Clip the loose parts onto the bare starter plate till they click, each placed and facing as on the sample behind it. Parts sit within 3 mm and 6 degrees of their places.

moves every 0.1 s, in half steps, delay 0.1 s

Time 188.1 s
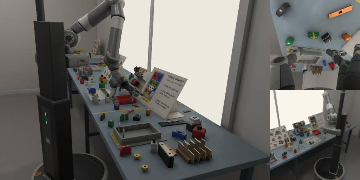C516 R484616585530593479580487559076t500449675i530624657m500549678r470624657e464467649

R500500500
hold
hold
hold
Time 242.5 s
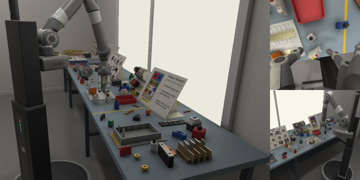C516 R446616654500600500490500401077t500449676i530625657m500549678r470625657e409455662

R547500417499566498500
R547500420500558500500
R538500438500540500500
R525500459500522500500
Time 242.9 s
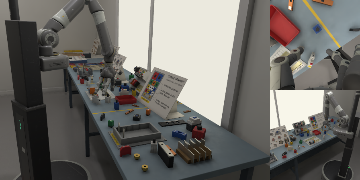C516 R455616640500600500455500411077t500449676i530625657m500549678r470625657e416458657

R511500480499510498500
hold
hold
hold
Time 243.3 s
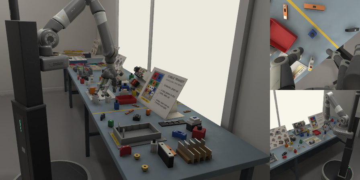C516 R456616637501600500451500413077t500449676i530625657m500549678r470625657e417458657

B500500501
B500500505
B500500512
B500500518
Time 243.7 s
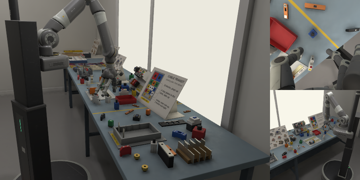C516 R456616639501600500452500412077t500449676i530625657m500549678r470625657e416458658

B501500524
B501500529
R501500502 B501500535
B500500540
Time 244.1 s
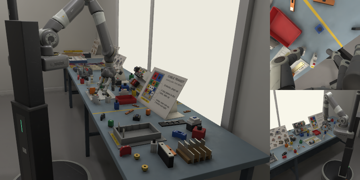C516 R453616649501600500460500408077t500449676i530625657m500549678r470625657e412458664

R498498501 B500500545
B501500550
B501500555
B501500560
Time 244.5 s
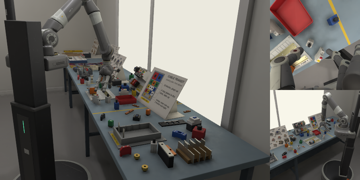C516 R445616665501600500475500403077t500449676i530625657m500549678r470625657e402458673

B501500563
B501500567
B501500570
R498500501 B502500574
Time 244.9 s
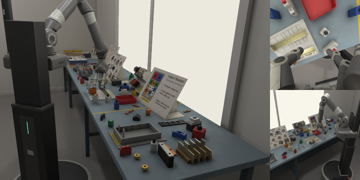C516 R432616684501600500495500400077t500449676i530625657m500549678r470625657e388458683

B502500576
B501500578
B501500580
B501500582
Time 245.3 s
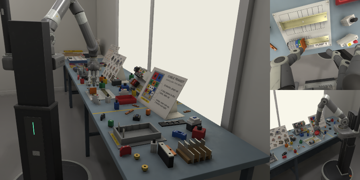C516 R412616702501600500520500402077t500449676i530625657m500549678r470625657e369458691

B502500583
B502500583
B501500583
B501500583
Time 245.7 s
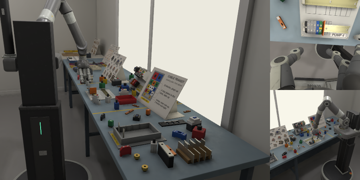C516 R386616716501600500544500410077t500449676i530625657m500549678r470625657e348458694

B502500583
B502500582
B501500580
B501500578
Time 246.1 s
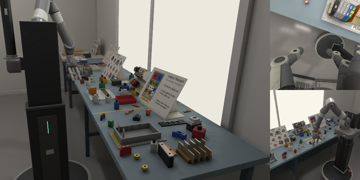C516 R358616722500600500565500424077t500449676i530625657m500549678r470625657e326458692

B501500576
B501500573
B501500569
B502500566
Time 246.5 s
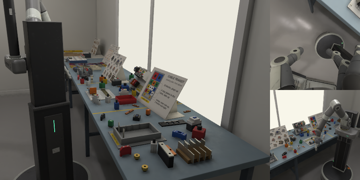C516 R332616721500600500581500441077t500449676i530625657m500549678r470625657e308458685

B502500562
B501500558
B501500553
R503500501 B501500548
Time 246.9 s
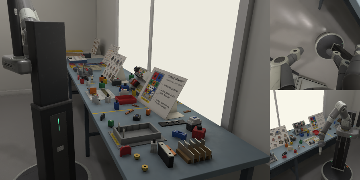C516 R310616716500600501591500458077t500449676i530625657m500549678r470625657e295458676

B501500544
B500500539
B500500533
B500500527
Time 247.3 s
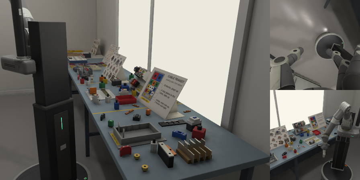C516 R300616712500600501595500468077t500449676i530625657m500549678r470625657e288458670

B501500522
B501500516
R503500501 B500500510
R503500501
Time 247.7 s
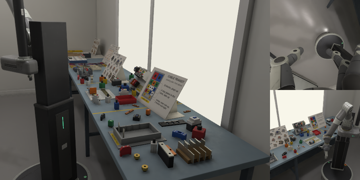C516 R294616709500600501596500473077t500449676i530625657m500549678r470625657e285458667

B503500498
B509500491
B516500483
B522500477
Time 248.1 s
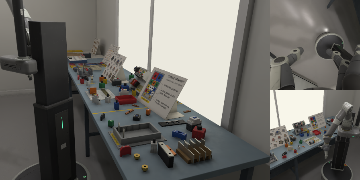C516 R294616712500600501596500471077t500449676i530625657m500549678r470625657e283458670

B528499471
B534499465
B540499460
B545498454
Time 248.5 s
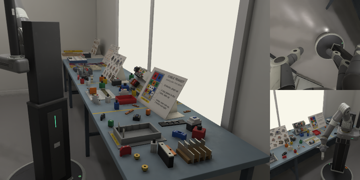C516 R292616725500600501592500461077t500449676i530625657m500549678r470625657e277458684

R501500502 B550498448
B555497445
B559497440
B562496437
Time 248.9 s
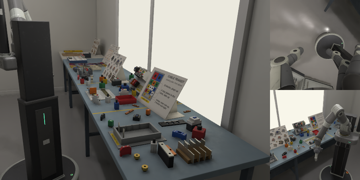C516 R292616746500600501584500445077t500449676i530625657m500549678r470625657e270458709

B564496435
B567496433
R500500500498502501500 B569495431
B570495428
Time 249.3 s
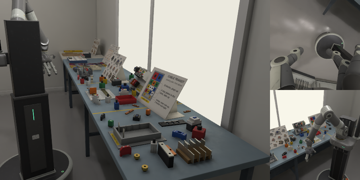C516 R298616775500600500567500426077t500449676i530625657m500549678r470625657e268458740

R501502502500500500500 B571495429
R503500501 B571495430
B570495430
B568495431
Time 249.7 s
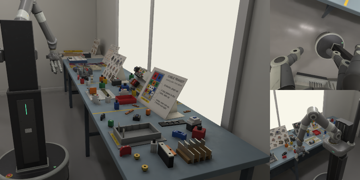C516 R310616800500600500550500413077t500449676i530625657m500549678r470625657e272458773

B566495433
B564495436
B561496440
B557496444
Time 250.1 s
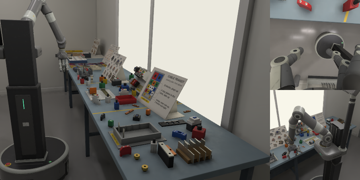C516 R323616818500600500533500406077t500449676i530625657m500549678r470625657e283458801

B553497447
B548497452
B544497457
R499500498 B538498463
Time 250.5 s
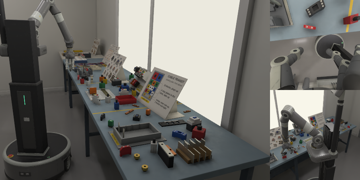C516 R338616831500600500518500402077t500449676i530625657m500549678r470625657e295458821

B532498471
B526499476
B520499484
R498498501 B513499490
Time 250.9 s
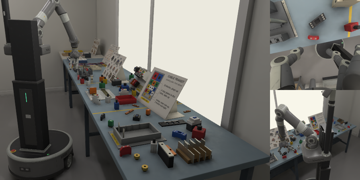C516 R346616837500600500509500400077t500449676i530625657m500549678r470625657e303458831

B507499494
hold
hold
hold
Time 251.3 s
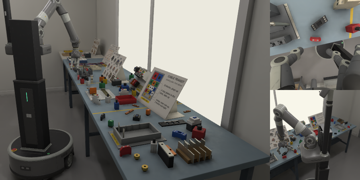C516 R347616839500600500509500400077t500449676i530625657m500549678r470625657e303458833

hold
hold
hold
hold
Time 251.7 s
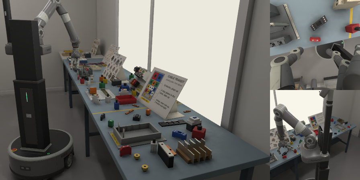C516 R347616839500600500508500400077t500449676i530625657m500549678r470625657e304458832

hold
B500500500
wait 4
R504516499
R510536500
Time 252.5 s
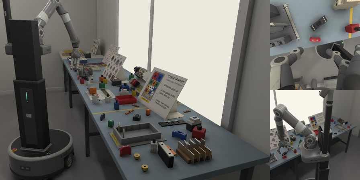C516 R347617838500600500508500400077t500449676i530625657m500549678r470625657e305459833

R516556501500498500500
R518570502
R513570501500498500500
R507562500
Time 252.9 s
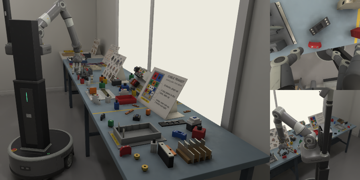C516 R351632839500600499510499401077t500449676i530625657m500549678r470625657e316470837

R504550499
R502536499
R500518500
hold
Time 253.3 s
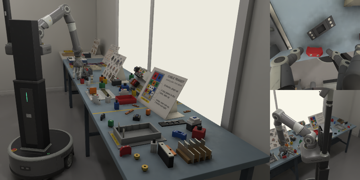C516 R351640839500600500510500401077t500449676i530625657m500549678r470625657e323476837

hold
hold
hold
Rt500508500m500492500
Rt500512500m500488500
